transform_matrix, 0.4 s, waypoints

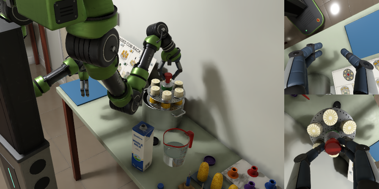R 586 -131 1164, -1 0 -100, -63 78 1, 27, tips 0 -22 145, 12 22 146, -12 22 146. L 364 241 1004, 0 0 -100, 64 77 0, 48, tips 0 33 145, 12 -32 146, -12 -32 147. Base. Camera -398 -859 1902, 61 55 -57, 69 -72 3
right matrix: -0.777 -0.630 -0.013 0.586 -0.630 0.777 -0.001 -0.131 0.011 0.008 -1.000 1.164; gripper: 0.027; thumb: 0.000 -0.022 0.145; index: 0.012 0.022 0.146; middle: -0.012 0.022 0.146
left matrix: -0.766 0.642 0.001 0.364 0.642 0.766 0.000 0.241 -0.001 0.001 -1.000 1.004; gripper: 0.048; thumb: 0.000 0.033 0.145; index: 0.012 -0.032 0.146; middle: -0.012 -0.032 0.147
base: 0.000 0.000 0.000

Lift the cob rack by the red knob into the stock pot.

right matrix: -0.777 -0.630 -0.005 0.627 -0.630 0.777 0.003 -0.086 0.002 0.005 -1.000 1.166; gripper: 0.012; thumb: 0.000 0.000 0.136; index: 0.012 0.004 0.140; middle: -0.012 0.003 0.139
left matrix: -0.762 0.647 0.003 0.363 0.647 0.762 -0.001 0.241 -0.003 0.001 -1.000 1.004; index: 0.012 -0.031 0.146
base: 0.000 -0.001 0.000
